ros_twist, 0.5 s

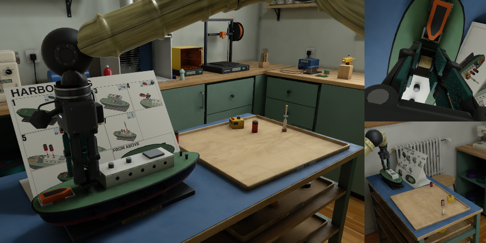R 824 -23 127, 0 -1 -100, 93 -36 0, 25. Camera 363 333 407, 50 -80 -31, -85 -53 -1

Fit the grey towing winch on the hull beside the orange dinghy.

twist: {linear: {x: 0.001, y: -0.001, z: -0.019}, angular: {x: 0.00, y: 0.00, z: 0.00}}
gripper: {position: 0.000}
